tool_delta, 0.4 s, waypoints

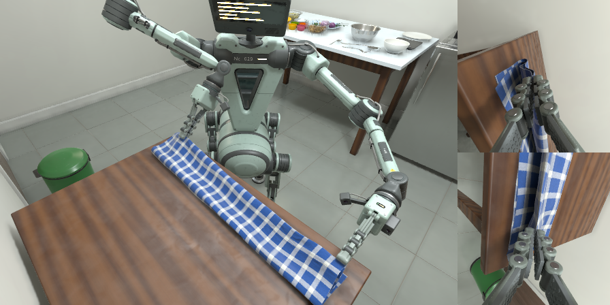R -136 512 720, -49 73 -47, -53 -68 -51, 2. L 258 527 297, -71 18 -68, -13 -98 -13, 2. Camera 1339, 1 63 77, 100 -2 0

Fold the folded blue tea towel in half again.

R500505502500498498498 L499500501501500501498
